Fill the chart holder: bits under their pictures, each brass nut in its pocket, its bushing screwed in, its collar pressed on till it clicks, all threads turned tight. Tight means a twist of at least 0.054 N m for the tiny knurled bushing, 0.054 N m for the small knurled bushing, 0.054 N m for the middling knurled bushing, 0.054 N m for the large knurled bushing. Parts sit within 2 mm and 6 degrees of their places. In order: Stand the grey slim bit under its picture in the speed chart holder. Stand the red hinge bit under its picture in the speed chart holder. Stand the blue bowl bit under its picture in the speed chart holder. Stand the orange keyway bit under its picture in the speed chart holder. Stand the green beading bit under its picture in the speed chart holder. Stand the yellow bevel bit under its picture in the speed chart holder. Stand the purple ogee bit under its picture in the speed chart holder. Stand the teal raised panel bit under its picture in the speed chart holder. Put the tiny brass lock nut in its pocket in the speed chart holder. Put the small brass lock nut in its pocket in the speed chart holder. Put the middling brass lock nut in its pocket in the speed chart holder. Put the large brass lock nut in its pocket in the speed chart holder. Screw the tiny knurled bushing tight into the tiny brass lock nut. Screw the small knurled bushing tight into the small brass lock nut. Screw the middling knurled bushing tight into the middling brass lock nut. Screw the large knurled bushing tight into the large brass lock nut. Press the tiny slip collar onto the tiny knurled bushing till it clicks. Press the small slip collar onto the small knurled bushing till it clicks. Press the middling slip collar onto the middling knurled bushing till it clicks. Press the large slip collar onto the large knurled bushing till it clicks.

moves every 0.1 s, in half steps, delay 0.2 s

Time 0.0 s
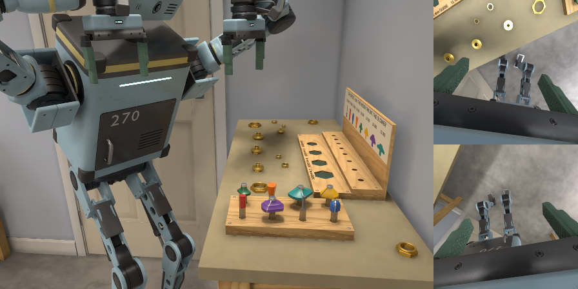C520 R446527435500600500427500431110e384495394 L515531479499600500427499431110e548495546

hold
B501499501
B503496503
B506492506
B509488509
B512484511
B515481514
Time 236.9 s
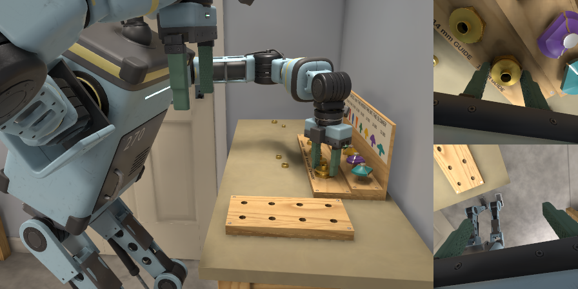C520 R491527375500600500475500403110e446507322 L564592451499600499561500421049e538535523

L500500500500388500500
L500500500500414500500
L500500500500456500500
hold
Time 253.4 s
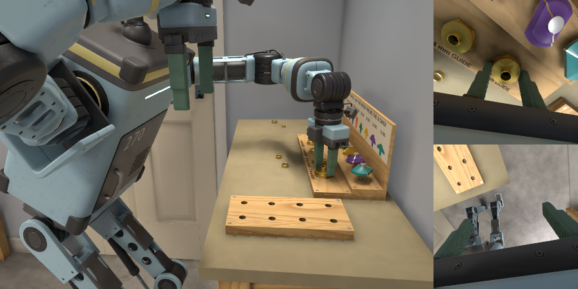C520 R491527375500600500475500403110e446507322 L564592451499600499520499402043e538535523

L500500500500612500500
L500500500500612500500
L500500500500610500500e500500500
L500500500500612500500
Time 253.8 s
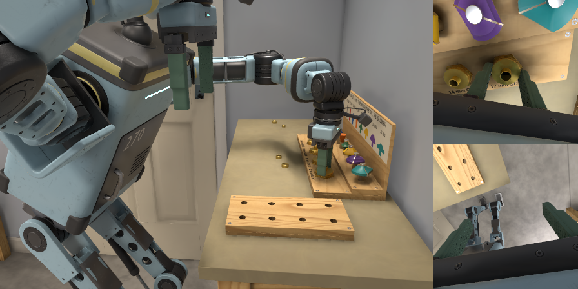C520 R491527375500600500475500403110e446507322 L564592451499600499441499419043e538535523

L500500500500612500500
L500500500500612500500e502498496
L500500500500612500500
L500502500500612500500
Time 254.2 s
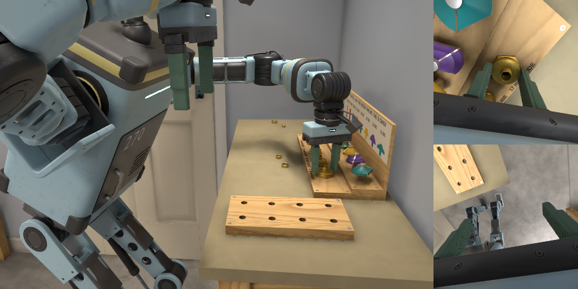C520 R491527375500600500475500403110e446507322 L564593451499600499401499489043e538536523

L500502500500612500500e500500497
L500502500502612499500
L500502500500612500500
L500502500500612500500e500500500
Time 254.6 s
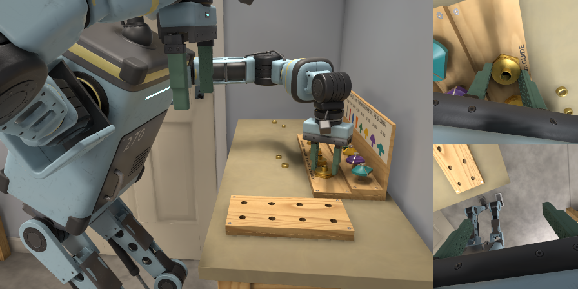C520 R491527375500600500475500403110e446507322 L564593451499600499425500566043e538536523

L500502500500612500500
L500502500500612500500
L500502500500610500500e500500500
L500502500500612500500
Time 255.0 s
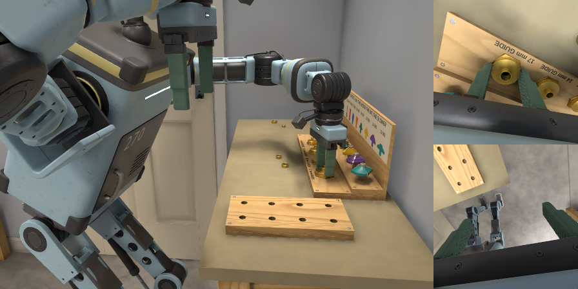C520 R491527375500600500475500403110e446507322 L564593451499600499498501600043e538536523

L500502500500612500500
L500502500500612500500e500500500
L500502500500588500500
L500502500500542500500
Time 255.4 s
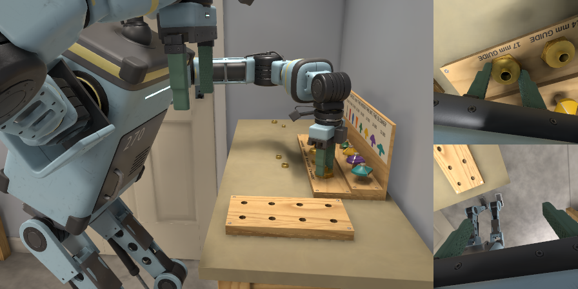C520 R491527375500600500475500403110e446507322 L564593451499600499573501569043e538536523

hold
hold
L500502500500500500510
L500502500500500500506
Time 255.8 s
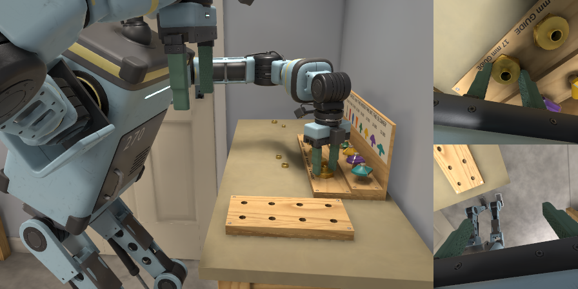C520 R491527375500600500475500403110e446507322 L564593451499600499590501545043e538536523

hold
hold
L500498500500492500500
L500498500500452500500
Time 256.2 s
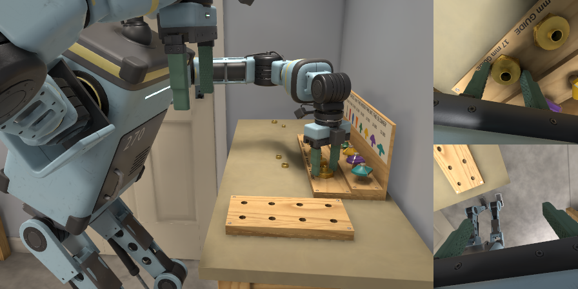C520 R491527375500600500475500403110e446507322 L564593451499600499590501544049e538536523

L500500500500412500500e500498500
L500500500500392500500
L500500500500388500500
L500500500500388500500e500496500
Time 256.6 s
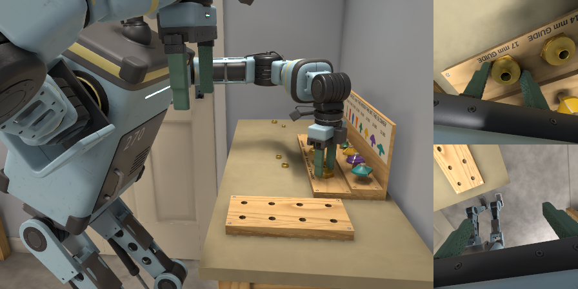C520 R491527375500600500475500403110e446507322 L564593451499600499562501578049e538536523

L500500500500388500500
L500498500500390500500
L500500500500388500500e500498500
L500500500500388500500
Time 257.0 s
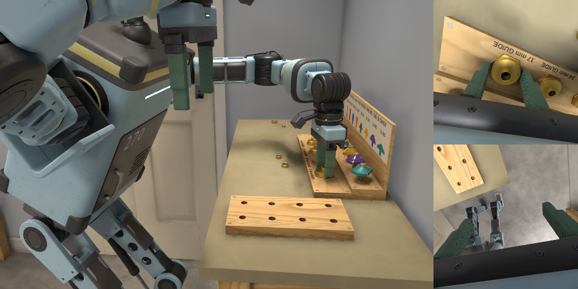C520 R491527375500600500475500403110e446507322 L564593451499600499494501600049e538536523

L500500500500388500500
L500500500500388500500e500496497
L500500500500388500500
L500500500500388500500
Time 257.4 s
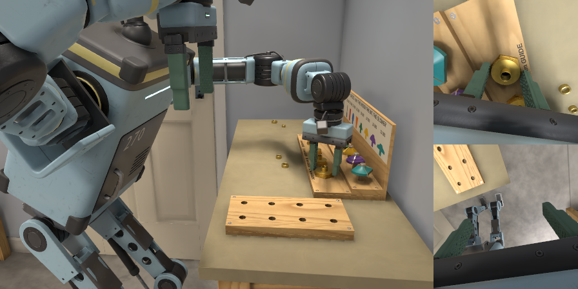C520 R491527375500600500475500403110e446507322 L564593451499600499416500555049e538536523

L500500500500388500500e500498500
L500500500500390500500
L500500500500388500500
L500500500500388500500e500496500
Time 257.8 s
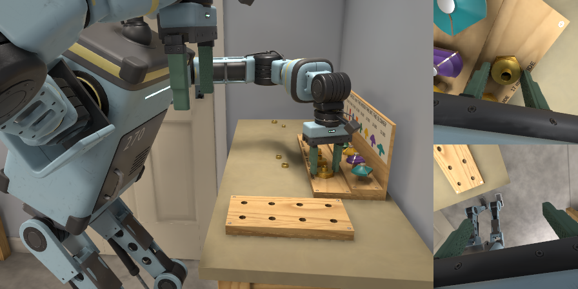C520 R491527375500600500475500403110e446507322 L564593451500600499403499475049e538536523

L500500500500388500500
L500498500500388500500
L500500500500388500500e500498497
L500500500500388500500
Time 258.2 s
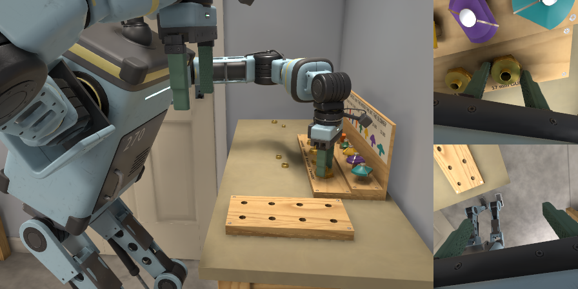C520 R491527375500600500475500403110e446507322 L564593451499600499453499412049e538535523

L500500500499388498500
L500500500499388498500e500496503
L500500500500388500500
L500498500500388500500
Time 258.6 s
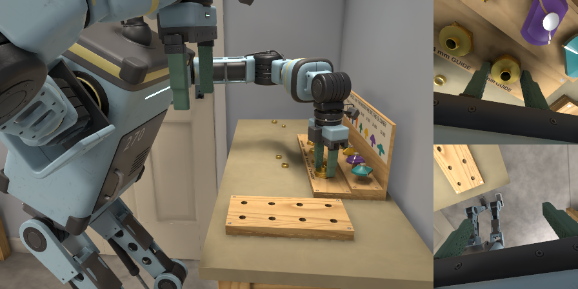C520 R491527375500600500475500403110e446507322 L564593451500600499534499406049e538535523

L500502500500388500500e500498500
L500500500500388500500
L500500500500396500500
L500500500500434500500
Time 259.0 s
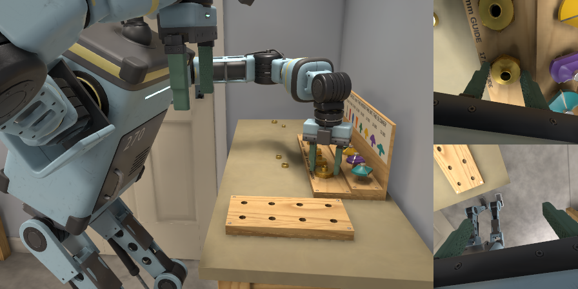C520 R491527375500600500475500403110e446507322 L564593451499600499593500462049e538535523

hold
hold
hold
L500500500499500498491
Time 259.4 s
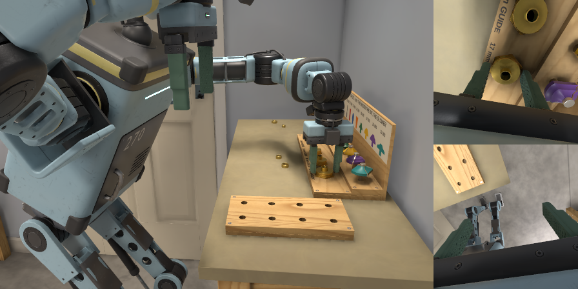C520 R491527375500600500475500403110e446507322 L564593451499600499600501501049e538535523

hold
L500500500500500500500
L500500500501500502495
L500500500500522500500e500492500
L500500500500564500500
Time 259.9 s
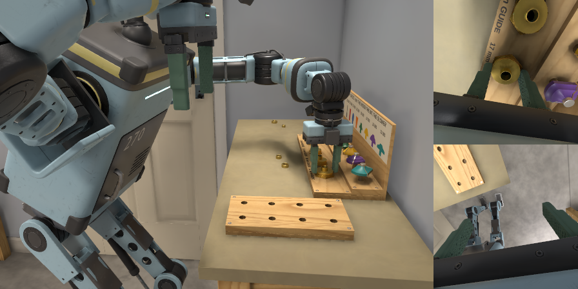C520 R491527375500600500475500403110e446507322 L564593451500600499600500501043e538535523

L500500500500594500500
L500500500500602500500
L500500500500602500500e500498500
L500500500500602500500
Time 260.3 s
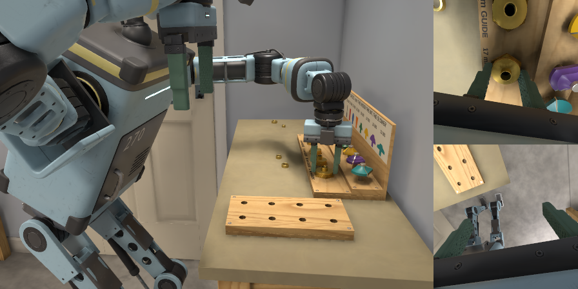C520 R491527375500600500475500403110e446507322 L564593451499600499595500470043e538535523

L500500500500604500500
L500500500500604500500
L500500500500604500500e500498500
L500500500500604500500
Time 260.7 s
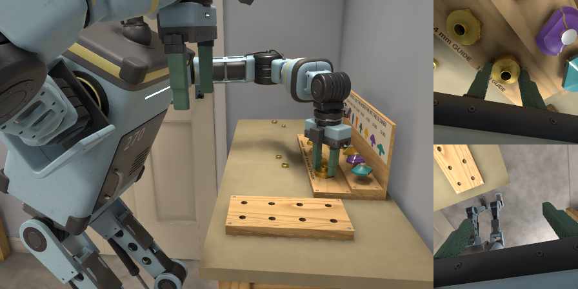C520 R491527375500600500475500403110e446507322 L564593451499600499548499412043e538535523

L500500500500602500500
L500500500500602500500e500498500
L500500500500604500500
L502500499500604500500
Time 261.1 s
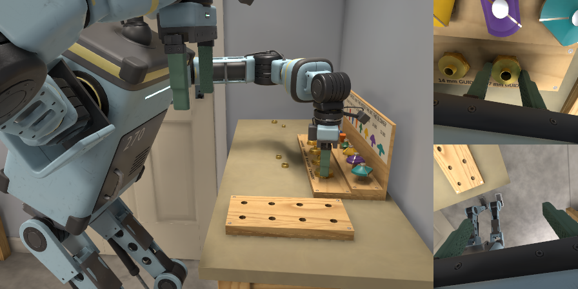C520 R491527375500600500475500403110e446507322 L564593451499600499464498407043e538536523

L502500499500604500500
L500500500500604500500e500496500
L500502500500604500500
L500502500500602500500
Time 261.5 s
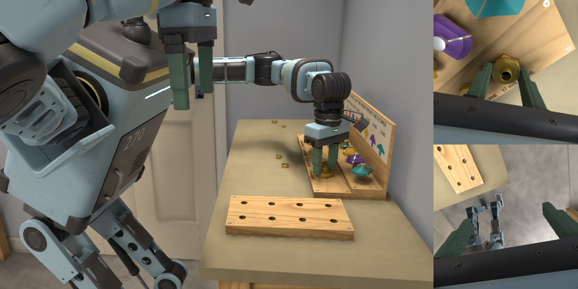C520 R491527375500600500475500403110e446507322 L564593451499600499409499457043e538536523

L500502500500594500500
L499500498500580500500e500498497
L499500498500570500500
L499500498500566500500
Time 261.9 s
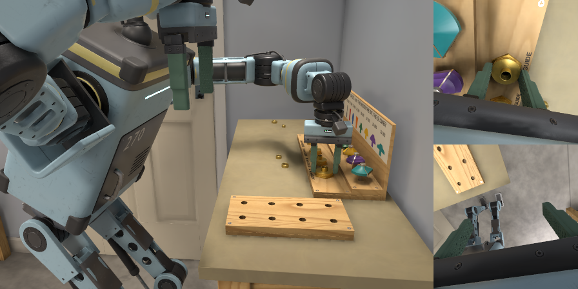C520 R491527375500600500475500403110e446507322 L564593451499600499403499523043e538536523

L499500498500566500500
L500502500500568500500
L501502502500568500500e500496503
L501502502500566500500
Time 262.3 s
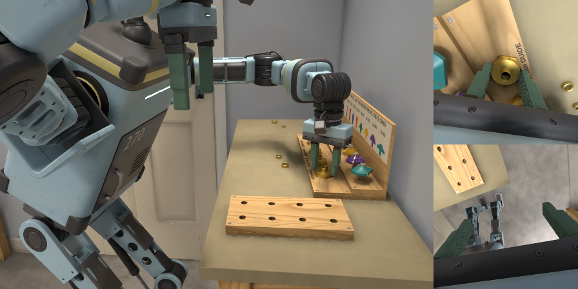C520 R491527375500600500475500403110e446507322 L564593451499600499431500572043e538536523

L500500500500568500500
L499500498500568500500
L500500500500552500500
L500500500500528500500
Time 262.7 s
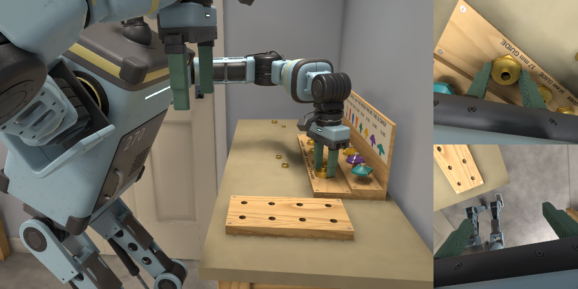C520 R491527375500600500475500403110e446507322 L564593451499600499467501594043e538536523

hold
hold
L500500500500502500510
hold
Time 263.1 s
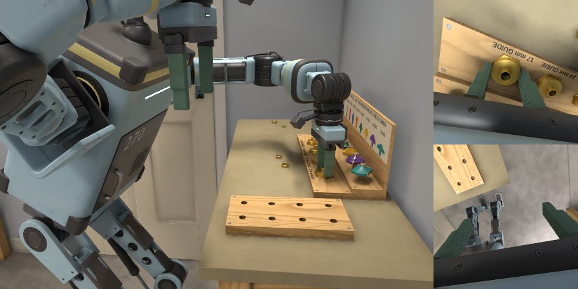C520 R491527375500600500475500403110e446507322 L564593451499600499496501600043e538537523

L500500500500500500500
hold
L500496500
L501478504500498500500
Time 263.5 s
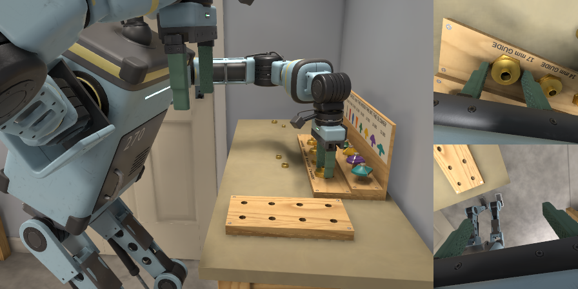C520 R491527375500600500475500403110e446507322 L564593451499600499496501600053e538537523

L499462516500494500500e499474516
L499466543500482500500
L497480571500470500475
L496490584500464500500
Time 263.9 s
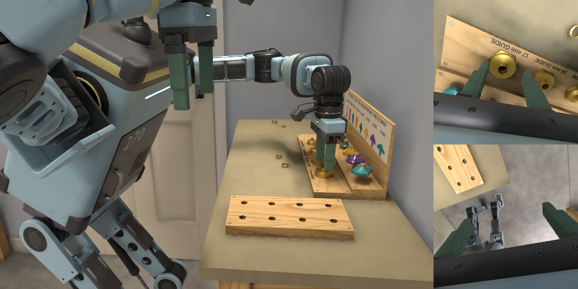C520 R491527375500600500475500403110e446507322 L564588453499600499493501600053e538534525

L497492586500464500500
L498494583501464502500e479492577
L498496583501464502500
L496496584500462500500
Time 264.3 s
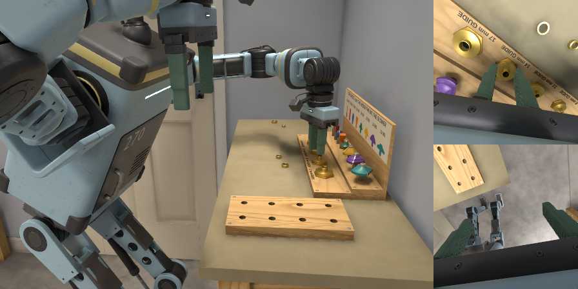C520 R491527375500600500475500403110e446507322 L564585471500600499467501594028e535533541

L497496586500462500500
L496496584500464500500
L496498584501464502500
L496498584501464502500e463496558
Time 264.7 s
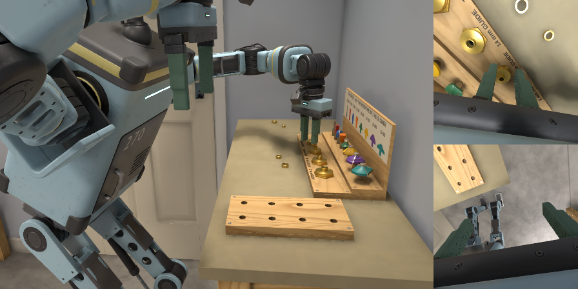C520 R491527375500600500475500403110e446507322 L563584489500600499442501582028e529532556

L496498584500464500500e459496559
L496498584500464500500e458500555
L497500586500464500500e457502550
L498500583500464500500
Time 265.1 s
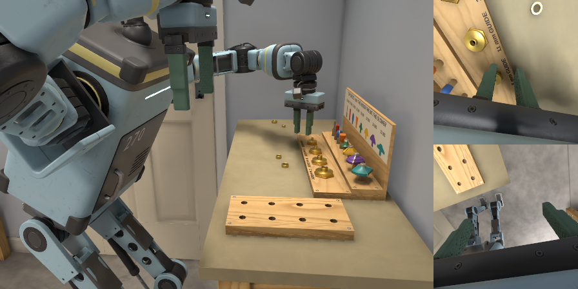C520 R491527375500600500475500403110e446507322 L562584507500600499422501563028e521532570

L498502583500464500500
L496502584501464502500
L496500584501464502500
L497502586500464500500
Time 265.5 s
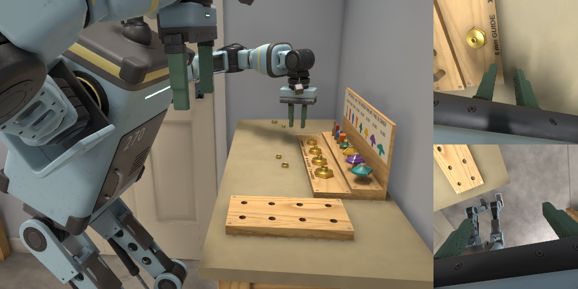C520 R491527375500600500475500403110e446507322 L562584523500600499410501543028e511533581

L496502584500464500500
L498504583500464500500
L498504583502464499500
L496506584502464499500
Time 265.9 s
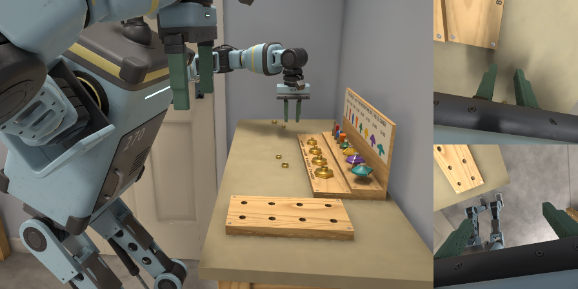C520 R491527375500600500475500403110e446507322 L561584543500600498401500513028e501534589

L496506584500464500500
L496506584501464502500
L498506580501466502500
L499514560500474500500
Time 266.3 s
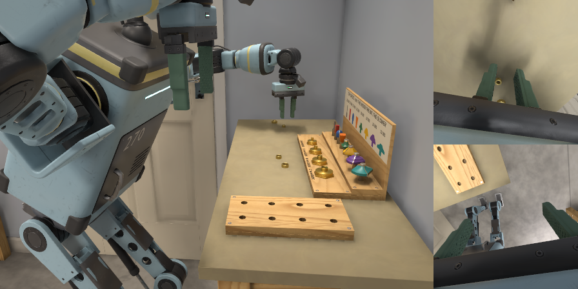C520 R491527375500600500475500403110e446507322 L561586559501600499401501489028e492535594

L498522536500484500500
L499518516
L501506504502498499500
hold
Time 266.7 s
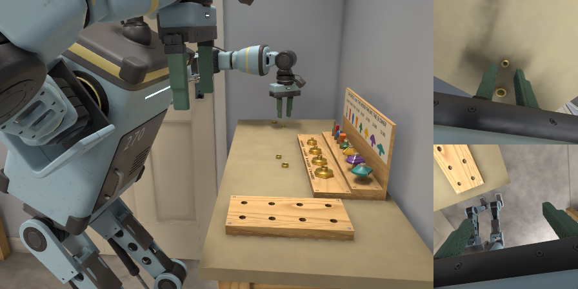C520 R491527375500600500475500403110e446507322 L561589573500600499405500470028e488535596

hold
L500520500
L500538500
L500544500
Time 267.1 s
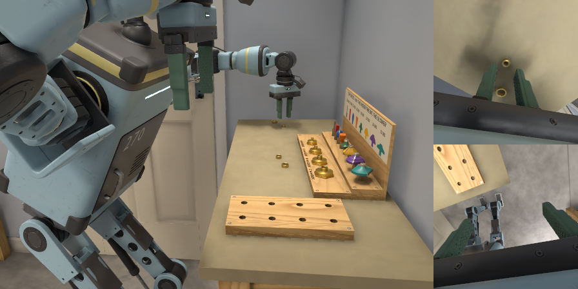C520 R491527375500600500475500403110e446507322 L561590573501600499405500469028e487536596

L500536500
L499522498
hold
L500500500
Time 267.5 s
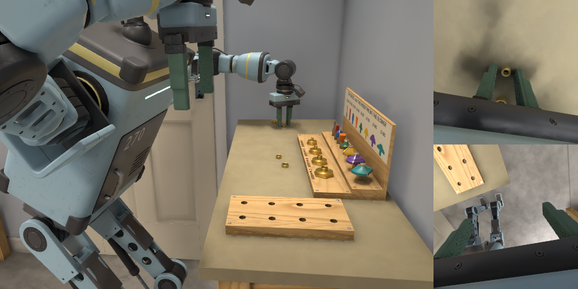C520 R491527375500600500475500403110e446507322 L561597573501600499405500469028e488537596

L500498500500500500472
hold
L500500500
hold
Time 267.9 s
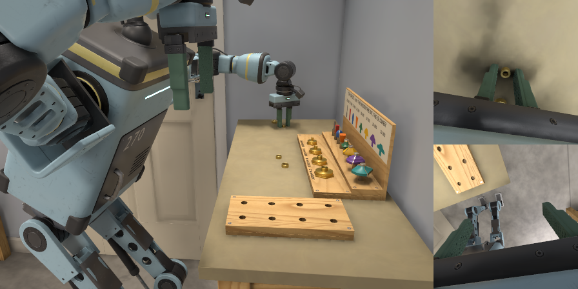C520 R491527375500600500475500403110e446507322 L561598573501600499405500469018e488537596

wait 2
L501482492497496500500
L503462480497490500500
L507458458496480498500
L510466439495470496500
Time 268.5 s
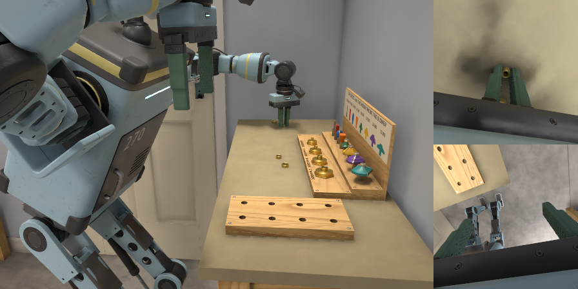C520 R491527375500600500475500403110e446507322 L561598572500600499405500469013e488537596

L511472430492466496500e520492493
L513474432492464496500e520488493
L513476432492464496500
L511480430494466495500
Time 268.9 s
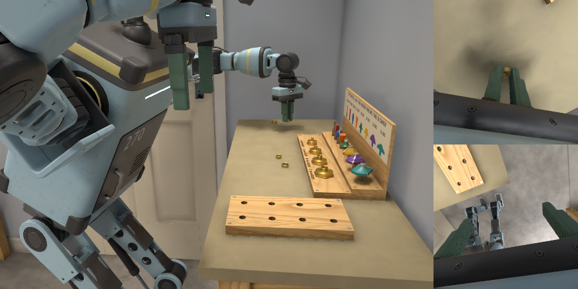C520 R491527375500600500475500403110e446507322 L562589561503600495413500450013e491535595

L511484433493466493500
L512488435493466493500
L512490435494466495500
L513490432495466493500
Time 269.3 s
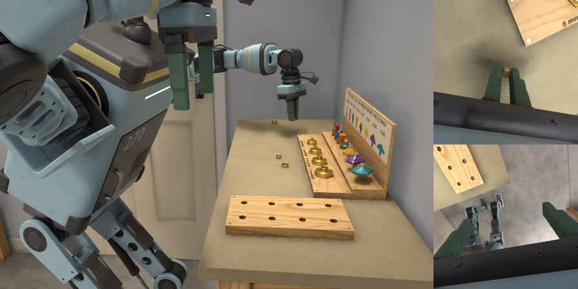C520 R491527375500600500475500403110e446507322 L565585546509599491429500429013e496534592

L513492432494466492500
L514494433494464492500
L512494435495464493500
L512496435497466492500e538490470
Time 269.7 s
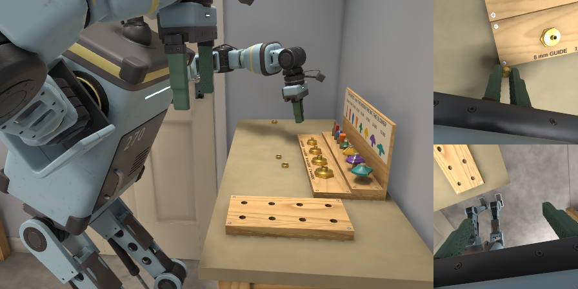C520 R491527375500600500475500403110e446507322 L567583532516598490449500414013e502534588

L512498435496466491500
L512500437496466491500
L508512453498474494500
L506520471499484496500
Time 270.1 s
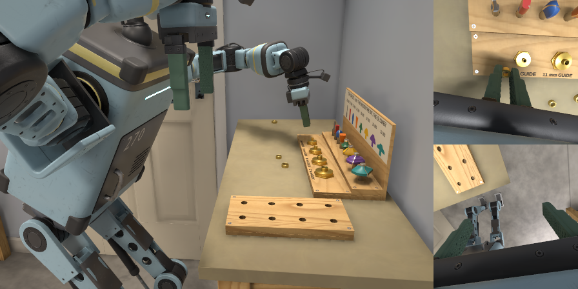C520 R491527375500600500475500403110e446507322 L570582519522597492470499404013e510532582

L503516488499492498500
L502506496
hold
L500500500
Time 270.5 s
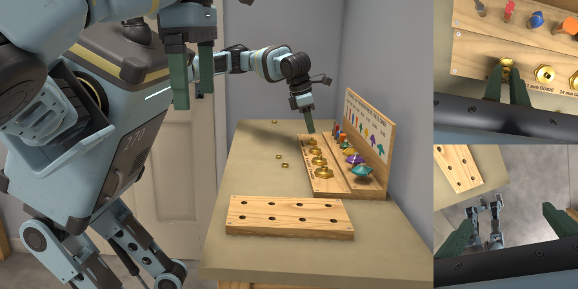C520 R491527375500600500475500403110e446507322 L571585510527596495487499401013e515533577

hold
L500504500
L500510500
L500512500
L500512500
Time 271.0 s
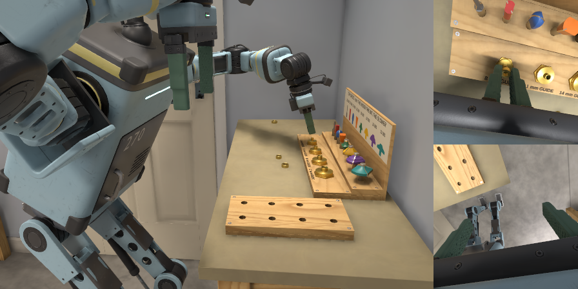C520 R491527375500600500475500403110e446507322 L571585510527596495487498401013e515533577

L500512500
L500512500
L500510500
L503506500
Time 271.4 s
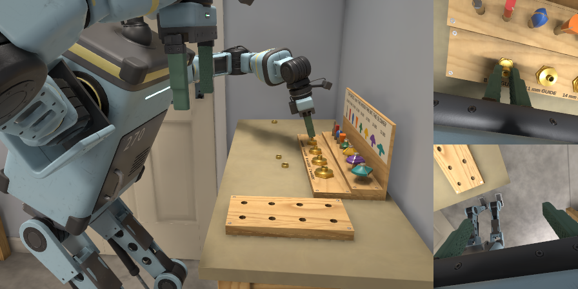C520 R491527375500600500475500403110e446507322 L571588510527596495487498401013e515534577

L504504499
L506502498
L506502498501500502500
L507502500503500510500
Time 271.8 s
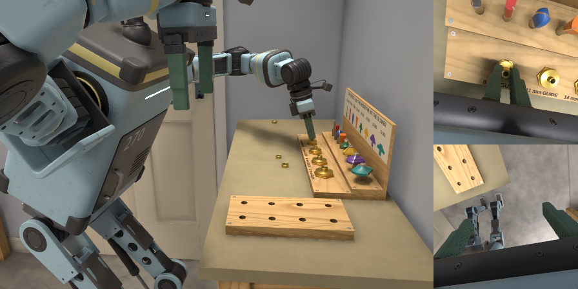C520 R491527375500600500475500403110e446507322 L572589510527596495487498401013e515535577

L506502501503500525500
L504504499504500534500e530488463
L503504500504500536500
L500508500503500525500
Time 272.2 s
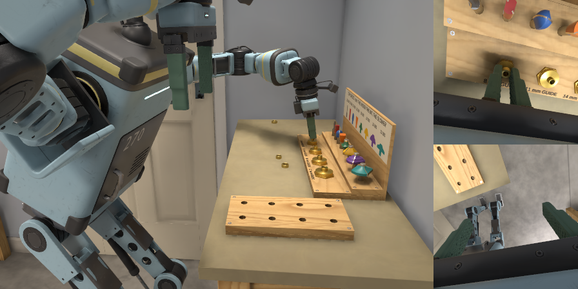C520 R491527375500600500475500403110e446507322 L572589510518598497487499401013e518535574

L497510500
L496514501
L497514500
L500506500
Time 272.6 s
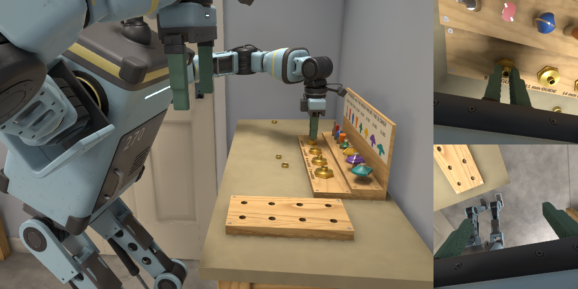C520 R491527375500600500475500403110e446507322 L572590510500600499487499401013e522533568

hold
hold
L500500500500500500510
L500500500500500500506
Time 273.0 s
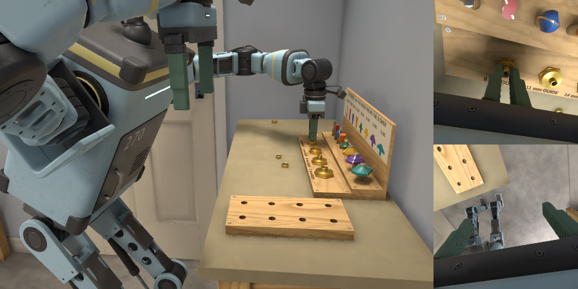C520 R491527375500600500475500403110e446507322 L572591510500600499487499401013e522534569

hold
hold
hold
L500496500
L500492500
